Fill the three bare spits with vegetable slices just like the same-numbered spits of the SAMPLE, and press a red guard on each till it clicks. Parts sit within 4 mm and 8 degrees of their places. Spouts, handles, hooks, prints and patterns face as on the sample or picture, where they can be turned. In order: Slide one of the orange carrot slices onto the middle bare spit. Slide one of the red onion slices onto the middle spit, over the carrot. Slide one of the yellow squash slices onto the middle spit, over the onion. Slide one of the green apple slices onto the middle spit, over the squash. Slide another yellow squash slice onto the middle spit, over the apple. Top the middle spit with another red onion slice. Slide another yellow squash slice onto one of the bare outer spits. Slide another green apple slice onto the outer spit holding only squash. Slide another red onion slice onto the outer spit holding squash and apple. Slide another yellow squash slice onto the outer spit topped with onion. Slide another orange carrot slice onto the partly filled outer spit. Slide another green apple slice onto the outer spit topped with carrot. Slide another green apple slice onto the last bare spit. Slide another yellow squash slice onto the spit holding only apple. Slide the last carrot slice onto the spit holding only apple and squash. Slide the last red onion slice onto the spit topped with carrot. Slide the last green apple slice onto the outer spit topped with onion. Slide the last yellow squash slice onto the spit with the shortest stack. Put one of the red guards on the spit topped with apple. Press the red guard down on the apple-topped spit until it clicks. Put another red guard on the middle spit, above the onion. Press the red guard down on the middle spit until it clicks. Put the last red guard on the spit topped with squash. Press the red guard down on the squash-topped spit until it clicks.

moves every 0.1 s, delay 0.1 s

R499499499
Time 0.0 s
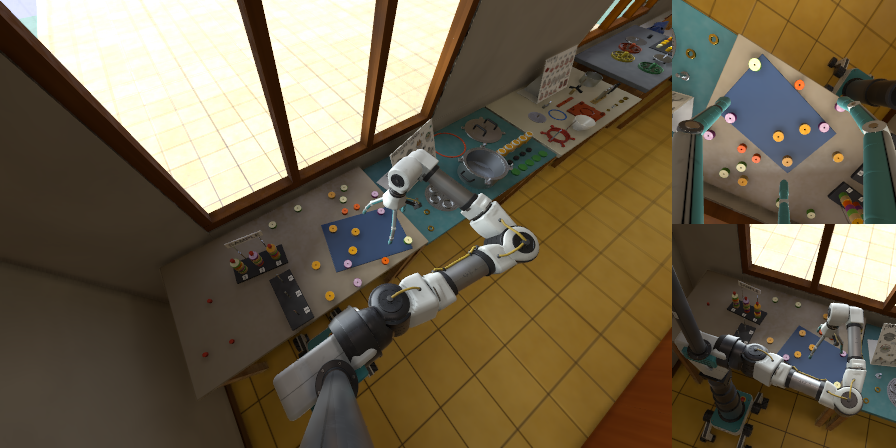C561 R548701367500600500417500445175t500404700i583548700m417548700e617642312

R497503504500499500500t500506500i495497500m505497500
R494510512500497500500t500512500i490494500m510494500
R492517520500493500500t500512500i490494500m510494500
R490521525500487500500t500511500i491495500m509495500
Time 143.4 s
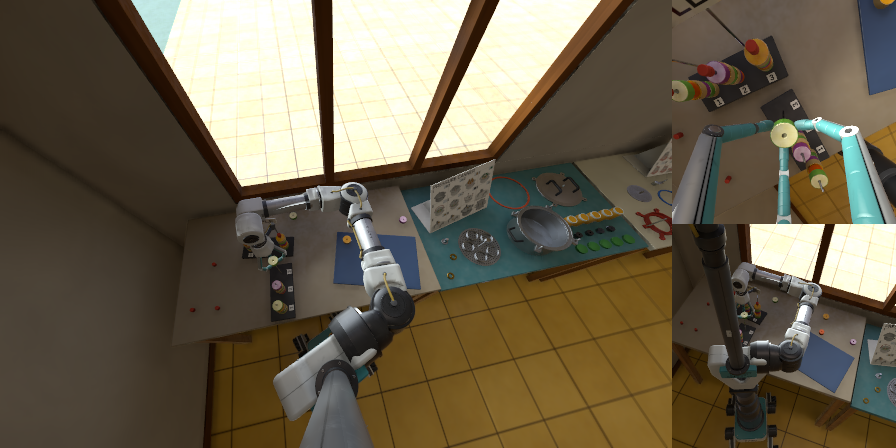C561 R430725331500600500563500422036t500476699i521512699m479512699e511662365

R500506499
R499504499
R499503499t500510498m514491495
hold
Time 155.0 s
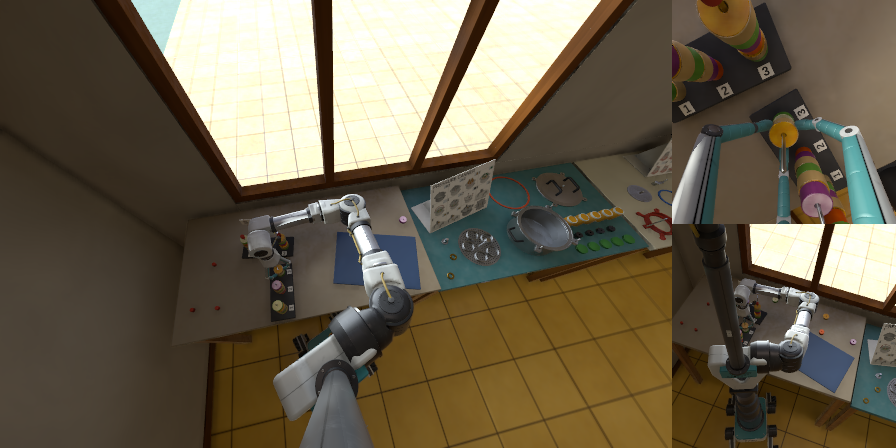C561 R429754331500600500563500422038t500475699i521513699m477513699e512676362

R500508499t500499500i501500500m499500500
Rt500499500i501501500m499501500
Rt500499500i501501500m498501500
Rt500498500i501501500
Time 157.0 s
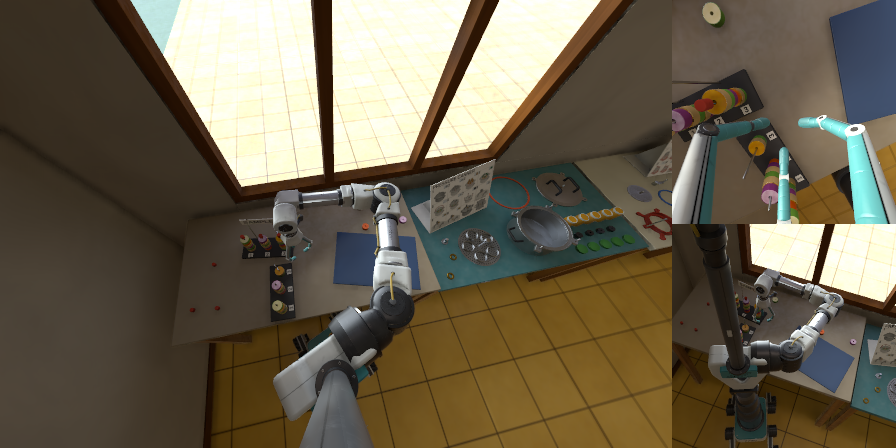C561 R456733347499600500563500422051t500468699i527516699m473516699e540664366

R557514532
R557514533
R557514533
R557514532
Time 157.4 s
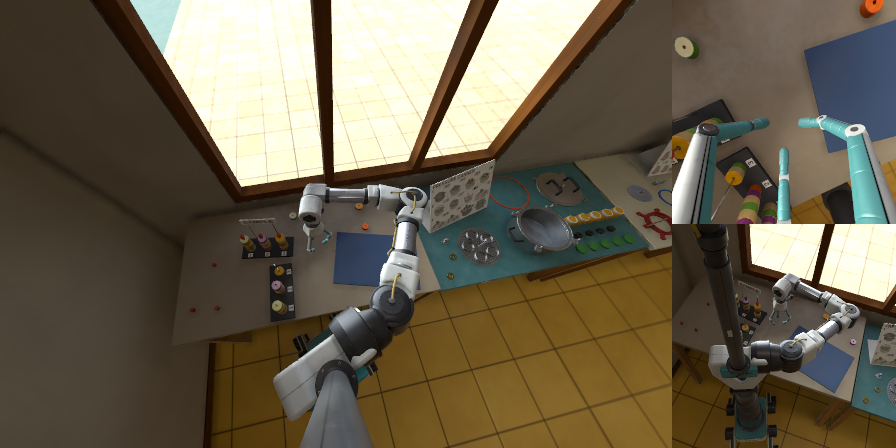C561 R476738359499600500563500422051t500468699i527516699m473516699e562664361

R557513532
R557513532
R557513533
R558514533
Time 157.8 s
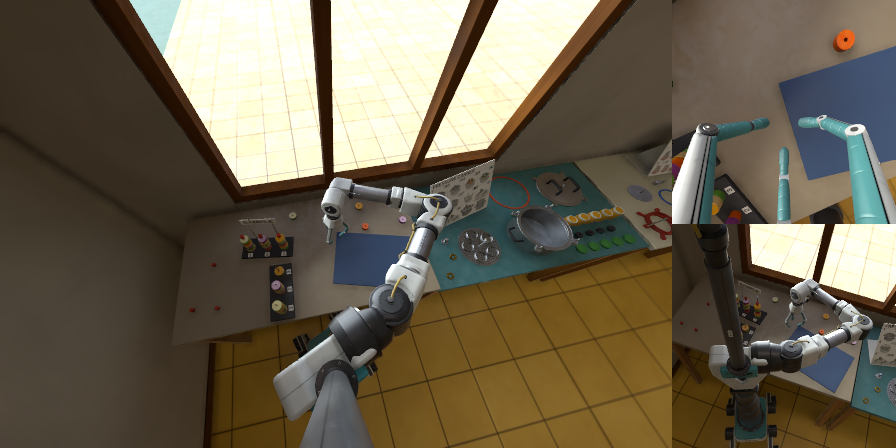C561 R496743371500600500563500422051t500468699i527516699m473516699e580662353

R557513533
R557513533
R557513532
R555514531
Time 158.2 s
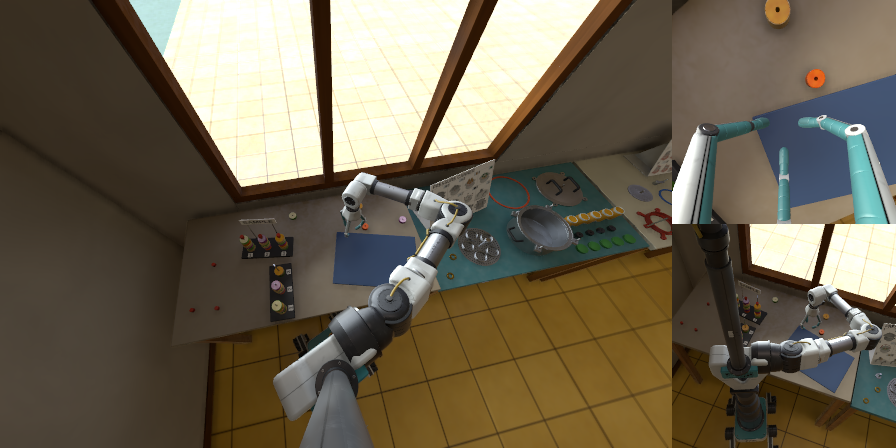C561 R516748383500600500563500422051t500468699i527516699m473516699e593660344

R552513529
R541513523
R530513517
R516513509
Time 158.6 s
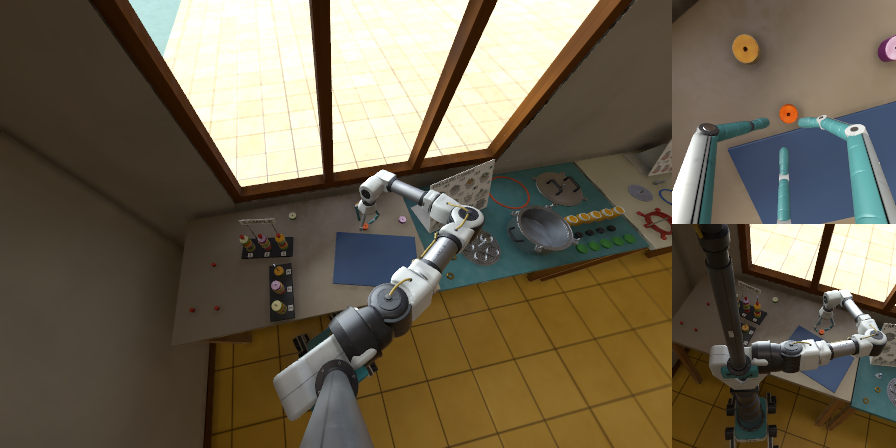C561 R533754393500600500563500422051t500468699i527516699m473516699e599658338

R507511503
R501508499
R499505498
hold
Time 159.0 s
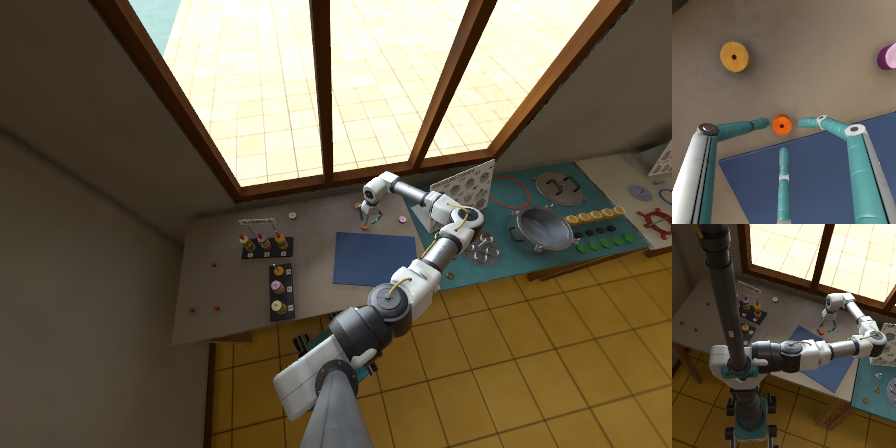C561 R536758394500600500563500422051t500468699i527516699m473516699e600658337

hold
hold
R499508499t500502500i498499500m501499500
R498516500t500504499i496497499m504497499
R499521500t500502500i499499500m501499500
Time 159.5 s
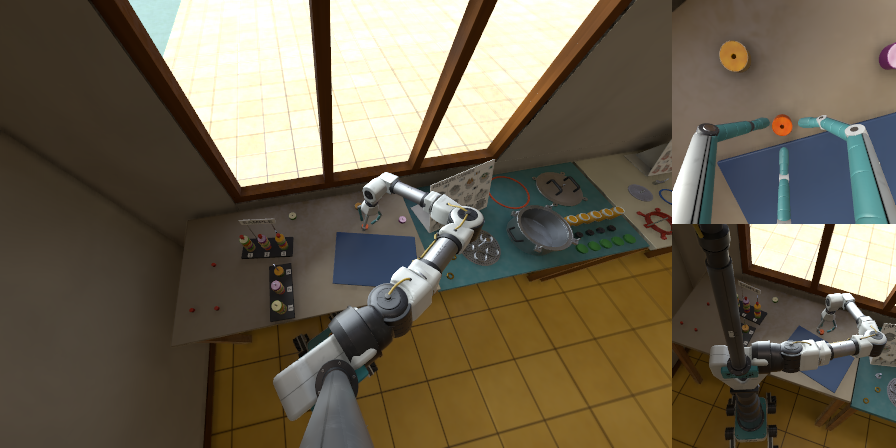C561 R536759395500600500563500422050t500468699i527516699m473516699e599659338

R499519499t500503500i497498500m503498500e495503505
R499513498t500507499i492496499m508496499
R499506499t500503500i497499500m503499500
R500502499t500503501i497499501m503499501
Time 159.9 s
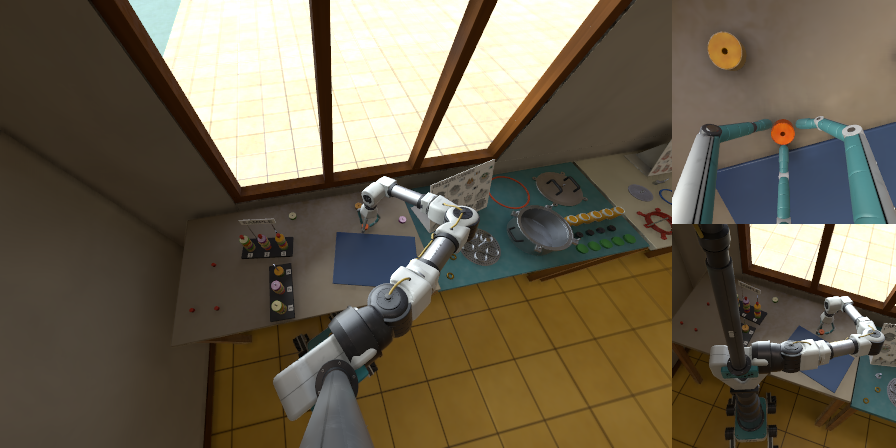C561 R536766395500600500563500422039t500474699i522513699m478513699e597660339

Rt500503501i498499501m502499501
Rt500504500
Rt500504499i496497499m504497499
Rt500507498i491494497m509494497
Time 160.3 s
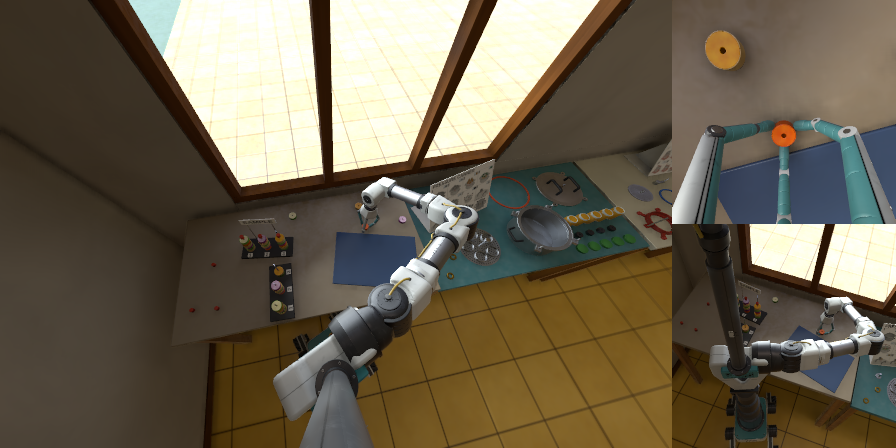C561 R536767395500600500563500422032t500478700i519511699m481512699e597660339

R499496498t500509497i488493496m512493496
R495487496t500509497i488493496m512493496
R489476492
R475471484i488492496
R461472475m512493496
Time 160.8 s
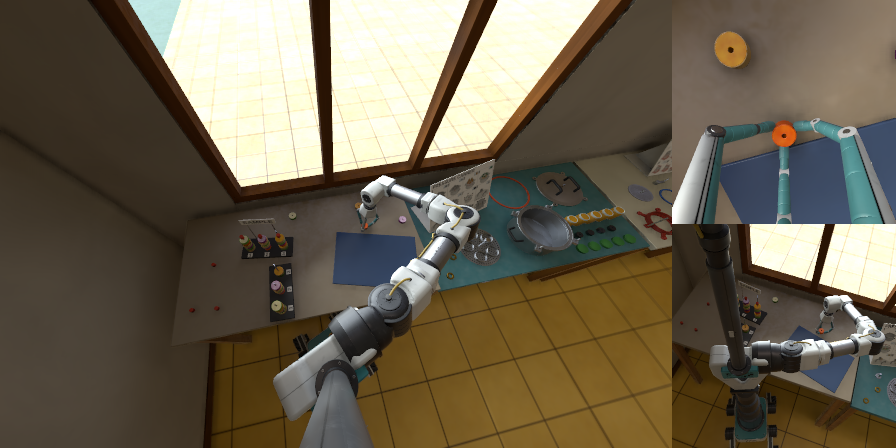C561 R534762394500600500563500422030t500479699i518511699m482511699e598659339

R450475469t500509498
R446478468i487492496m513492496
R446480467
R446480467
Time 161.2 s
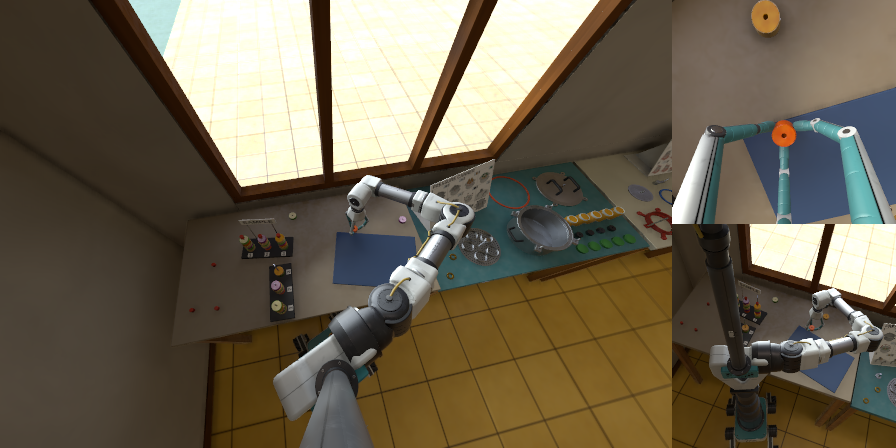C561 R517754384500600501563500422030t500478699i518511699m482511699e594660342

R447480466e473505520
R447480466e470504521
R447480466499500500500e466503522
R447480467e463504522
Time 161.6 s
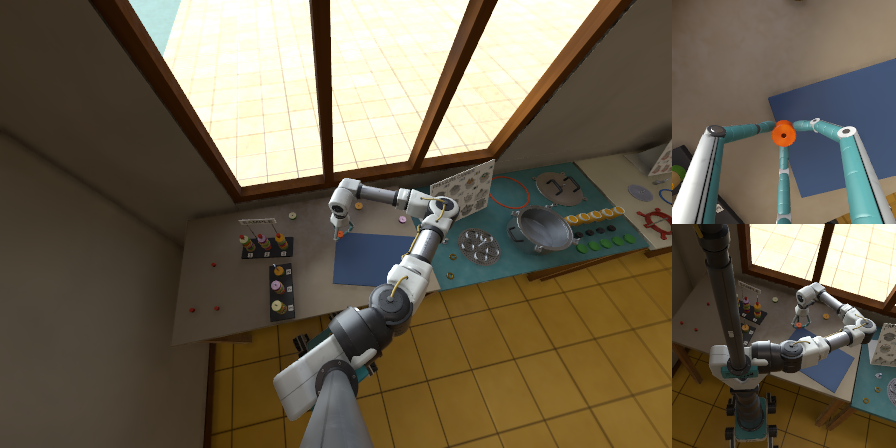C561 R498747373500600501563500422030t500478699i518511699m482511699e585662350

R447480467e459503522
R447481467
R447481466
R446480467
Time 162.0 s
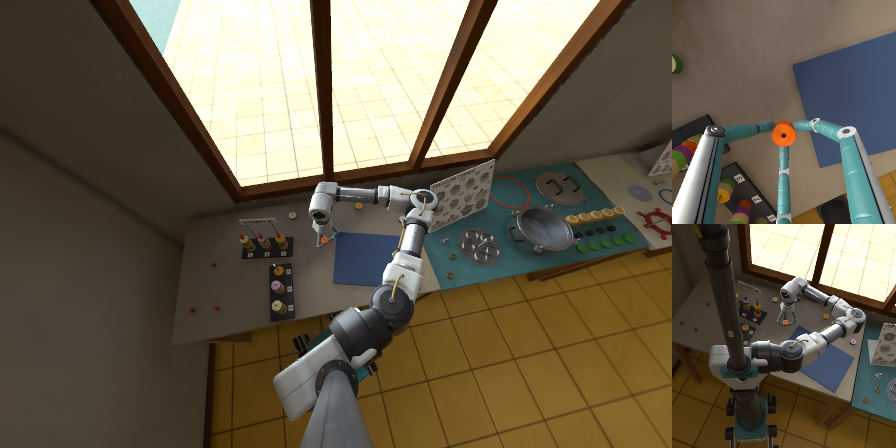C561 R480741361500600500563500422030t500478699i518511699m482511699e570663358

R447480467
R447480467
R447480467
R447480466
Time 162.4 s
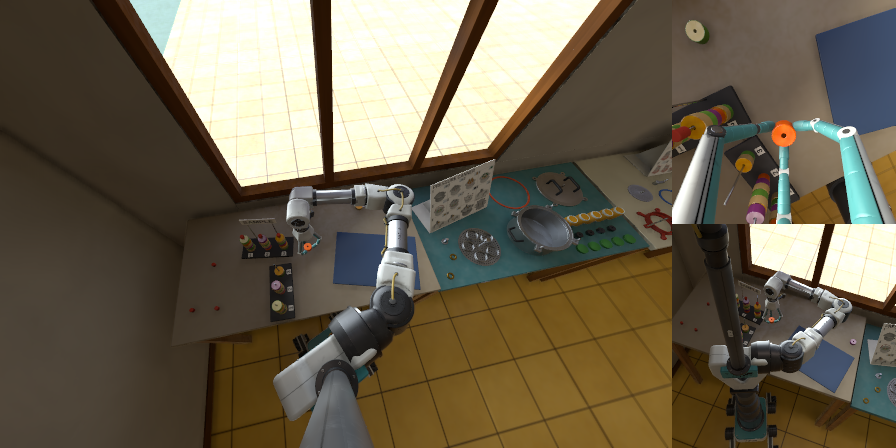C561 R462734350500600500563500422030t500478699i518511699m482511699e551664364

R447481466
R447481467
R449482468e444491499
R453484470e448491496
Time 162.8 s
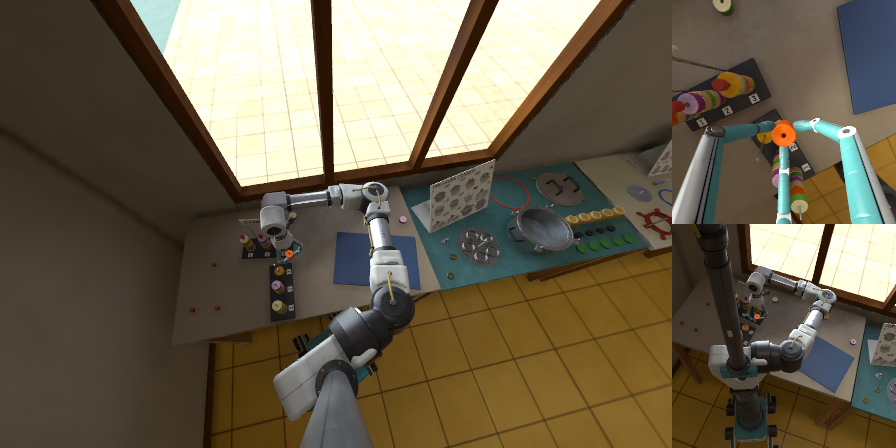C561 R443728339500600500563500422030t500478699i518511699m482511699e529663367

R461489475
R471494481
R483501489
R493506494
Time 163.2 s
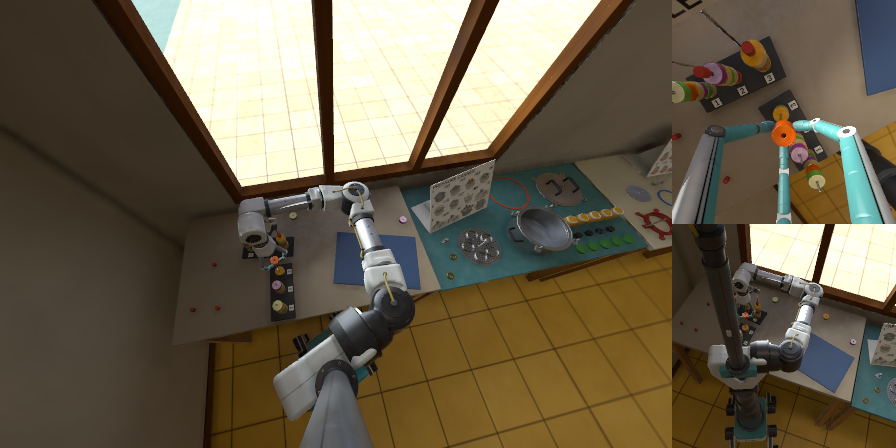C561 R431725332500600500562499422030t500478699i518511699m482511699e513661365

R499508498
R500506498i487491495m513493496
R500504499
hold
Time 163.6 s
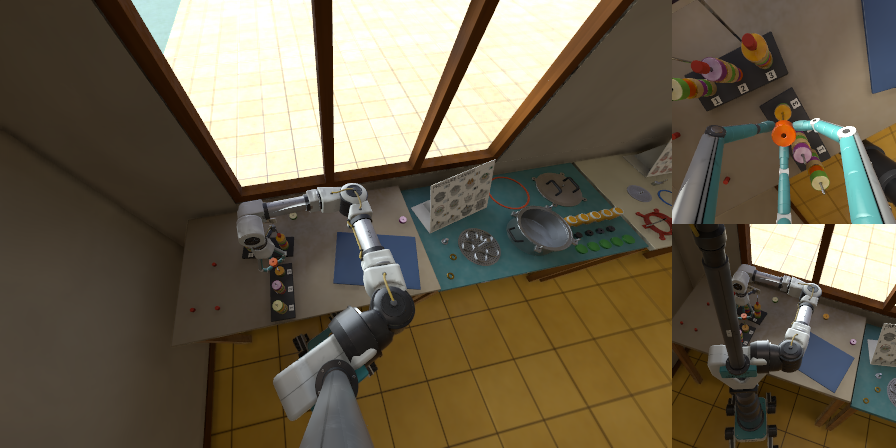C561 R430727331500600499563500422030t500478699i518511699m482511699e511662365

R500501499
hold
hold
hold
hold
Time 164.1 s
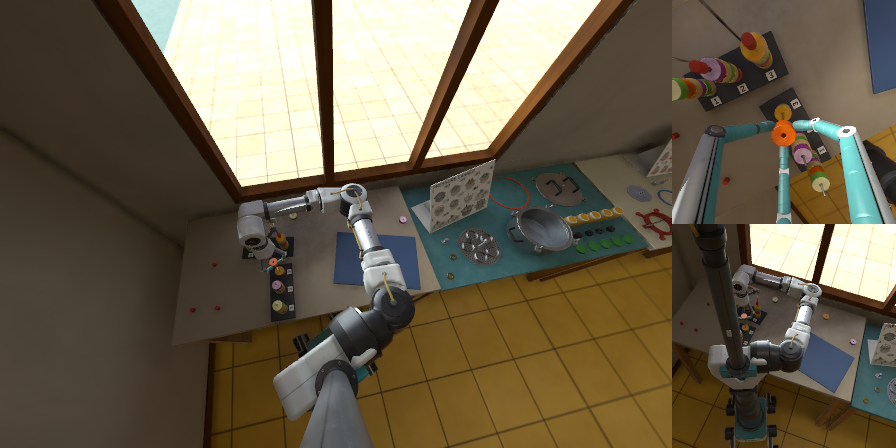C561 R430728331500600499563500422030t500478699i518511699m482511699e511663365

hold
R498501498501500500500
R498504498
R498506498
R499506498
R499507498
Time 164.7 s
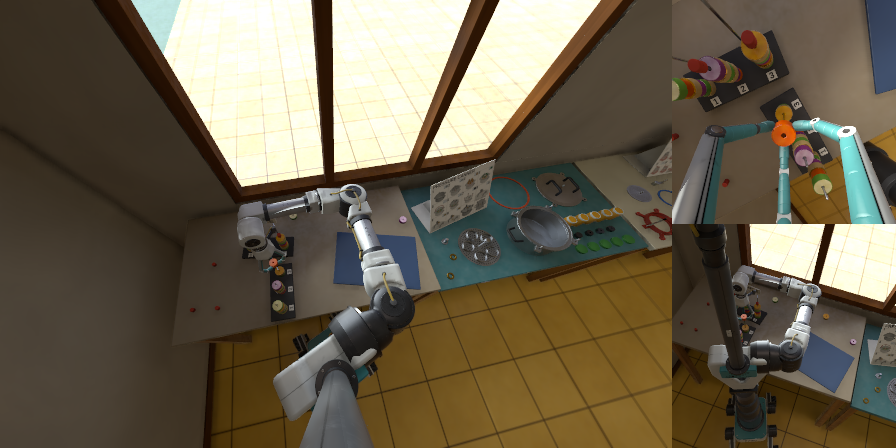C561 R429730331500600500563500422030t500478699i518511699m482511699e511663365

R500510498
R500520498
R500531499
R500542499
